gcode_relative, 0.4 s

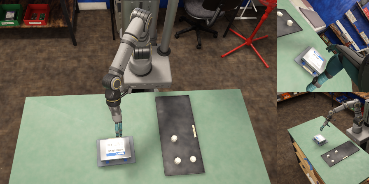R 478 -129 172, 0 0 -100, 100 7 0, 81, tips 13 -26 94, 18 104 94, 3 105 95. Base. Camera 899 -90 1190, -50 5 -87, 5 100 3

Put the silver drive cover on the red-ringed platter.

M2
